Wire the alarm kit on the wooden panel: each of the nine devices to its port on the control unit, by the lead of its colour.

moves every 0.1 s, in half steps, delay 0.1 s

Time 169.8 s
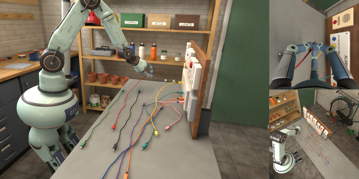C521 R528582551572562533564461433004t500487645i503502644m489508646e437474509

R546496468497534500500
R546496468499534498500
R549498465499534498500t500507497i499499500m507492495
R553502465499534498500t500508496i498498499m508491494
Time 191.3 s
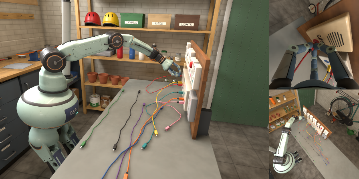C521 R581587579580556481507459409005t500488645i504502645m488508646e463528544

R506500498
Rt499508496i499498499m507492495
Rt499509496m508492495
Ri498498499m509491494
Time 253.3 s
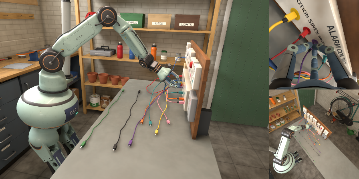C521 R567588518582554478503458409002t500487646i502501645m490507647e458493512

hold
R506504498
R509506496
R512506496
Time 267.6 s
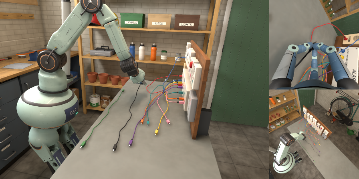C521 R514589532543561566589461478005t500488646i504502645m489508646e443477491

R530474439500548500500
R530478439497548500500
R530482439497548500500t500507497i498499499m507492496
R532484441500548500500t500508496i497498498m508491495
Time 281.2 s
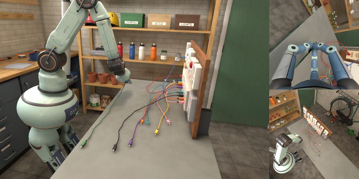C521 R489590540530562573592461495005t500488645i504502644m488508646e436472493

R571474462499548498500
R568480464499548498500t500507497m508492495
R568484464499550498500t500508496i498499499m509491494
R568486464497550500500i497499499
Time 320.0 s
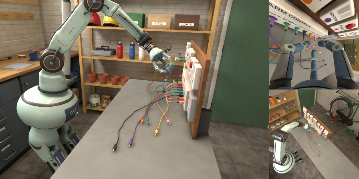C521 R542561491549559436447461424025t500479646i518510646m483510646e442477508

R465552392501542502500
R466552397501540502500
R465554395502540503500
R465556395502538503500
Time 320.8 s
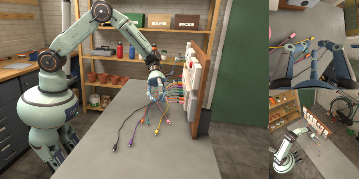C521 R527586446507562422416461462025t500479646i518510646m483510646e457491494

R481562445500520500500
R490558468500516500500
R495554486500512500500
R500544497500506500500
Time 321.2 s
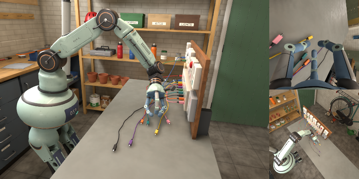C521 R524599438496562422412461473025t500479646i518510646m483510646e464500490

R500534500
R500518500500500500500
hold
hold
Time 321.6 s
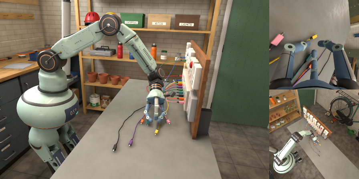C521 R524603438496562422412461474025t500479646i518510646m483510646e466503489

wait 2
R500502493
R501502484
R501504474
R502504469500498500500
R505508465
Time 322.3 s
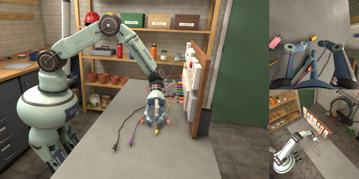C521 R524604434496562422412461474025t500479646i518510646m483510646e466504487

R505512465498498501500
R502518472498498501500
R502520482500496500500
R501518492
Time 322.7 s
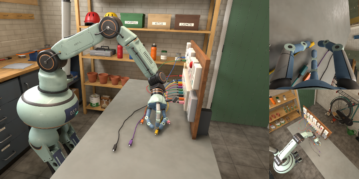C521 R525607427497562421412460473025t500479646i518510646m483510646e467507483

R499514498
R500508500
hold
Rt500499501
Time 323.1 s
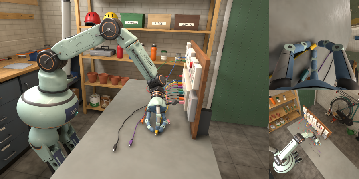C521 R525609426498562421412461472024t500481646i518510646m483510646e468508483

Rt500498501
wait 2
R497504500t500503501i496498500m504497500
hold
R497504502t500504500
R498504501t500504500i496498500m504498500
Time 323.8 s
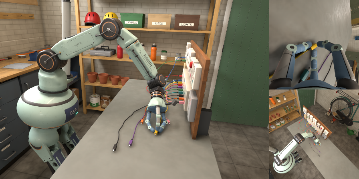C521 R525610427498562421412461472016t500485646i515508646m486508647e468508483

R498506501t500499500i496498500m501500500
hold
R497506500i496498500m499499499
Ri496498500m499499500
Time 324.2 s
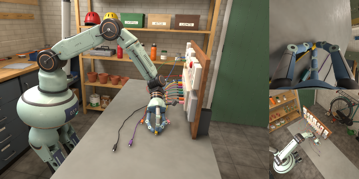C521 R525610427498562421412461472012t500486645i511507646m487509647e468508483

Ri496498500
Ri496497500
Ri496497500
Ri496497500
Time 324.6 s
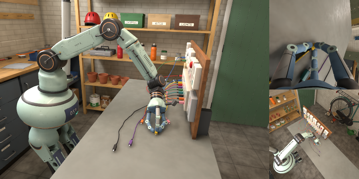C521 R525610427498562421412461472009t500486645i507504647m487509647e468508483

Rt500501500i497498498m504496498
Rt500504499i494497495m508494496
Rt500506497i491495493m511492494
Rm510493494
Rm509493495
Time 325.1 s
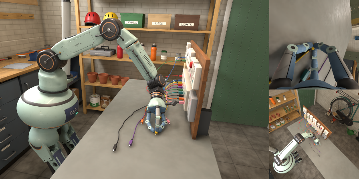C521 R525610427498562421412461472006t500487645i505503645m489508646e468508483

R500504500i492496495
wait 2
R500488500
R500470500
R501450504500494500500t500505498i497498498m507494496
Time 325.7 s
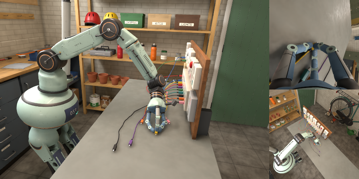C521 R525608427498562421413461472004t500487645i503501644m489508646e467506483

R501438512500488500500t500504499i499500500m505495497
R505432531500482500500
R509430550500478500500i499500500
R514432571501474502500t500504498m505494497
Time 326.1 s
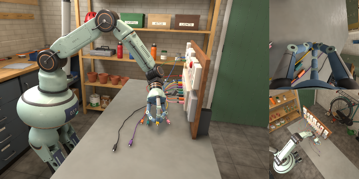C521 R526595431506562421416461463005t500487646i504502645m489508646e459494487

R517434586501468502500
R517438593500466500500
R518440595500464500500
R518446595500462500500
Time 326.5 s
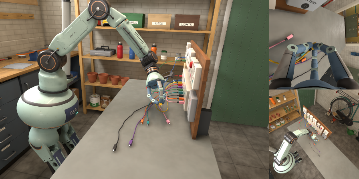C521 R530580451525562425428460443005t500487645i504502645m489508646e449482496

R519448599500460500500t500505497i499499499m506492495
R518450602501460502500i500499500m505493496
R519454599501460502500i499499499m506492495
R523452601502458499500t500506497i498499499
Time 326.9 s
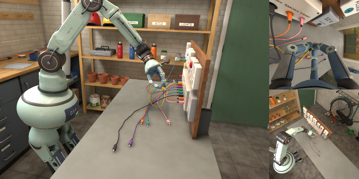C521 R534569473546562436448460424005t500486645i504501645m489508646e439474501

R523454601502460499500t500507497i497498499m508491495
R523456601501460502500
R524458600501460502500i499499499m506492495
R526458599502462499500t500508496i498499498m507491494
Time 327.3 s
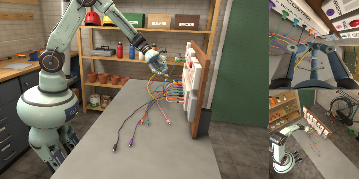C521 R539559496563562453474460412004t500486645i504501645m489507646e432470504

R529460600502462499500i498499499
R535462598500464500500
R540468594500468500500
R546478582503472500500
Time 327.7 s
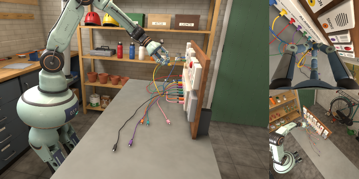C521 R546550519573562472498460408004t500487645i504501645m489507646e431470508

R551490565503476500500
R553508536500482500500
R550522511500486500500
R542524497502492499500t500507497i499500500m506491496
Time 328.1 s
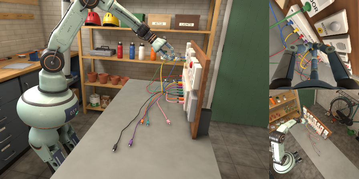C521 R557549531577562484513460409004t500487645i503501645m489507646e438475510

R529518492t500506497i500501500m505492496
R514510495t500505497m504492496
hold
R500500500t500505498
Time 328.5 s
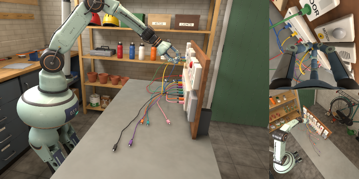C521 R563552530577562486515461409005t500487645i504502645m488507646e441477510

hold
hold
hold
hold
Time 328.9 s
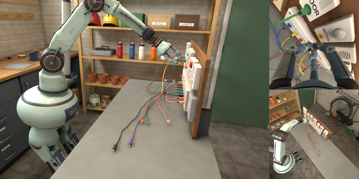C521 R563552530577562486515461409005t500486645i504502645m488507646e441477510

R509500499499498498500
R518502497498496494500
R523504494499496491500
R524502495499496491500
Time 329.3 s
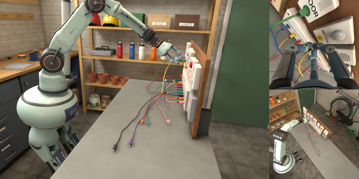C521 R566553529580559487515459410005t500486645i504502645m488507646e443478510

R522500497498496494500
R518500497
R515500497
R510500497500500497500
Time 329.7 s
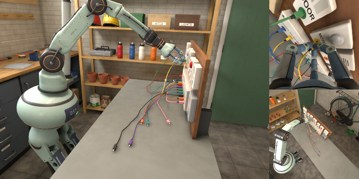C521 R570553529581557488516458411005t500486645i504502645m488507646e445480510

R508500497
R508500497500500500500i500499500m506494496
hold
R504502499t500507496i499498499m507493495
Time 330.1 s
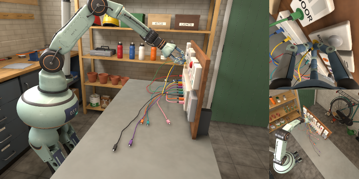C521 R571552528582556488516458410005t500486645i504502645m488507646e446481510

Rt500508496m508492495
Ri498498499m509492495
R503502498t500509496i497497498m510491494
R508504497t500511495i495496497m512490492
R512508496
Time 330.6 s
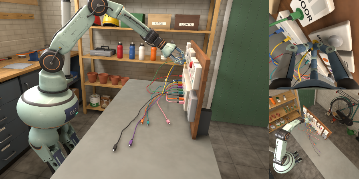C521 R571553528582556488516458411004t500487645i504501644m488506645e446481510

R514508495t500511494m513490492
R514508495
R512510496
hold
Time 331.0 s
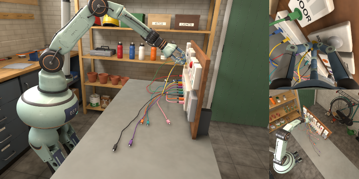C521 R573553528582556488515458411004t500487645i504501644m488506645e447482510

hold
R512508496t499513493i494495496m515489490
R515508497t499514492i492494495m516489489
R515510497t499514492
R517510496t499514492i493494496m517489489
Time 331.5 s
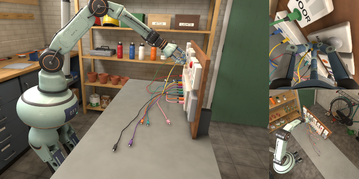C521 R573553528582556488515458411003t500487644i503501644m488506645e448482510

Rt499514492
Rt500511495i487493491m517491490
hold
hold
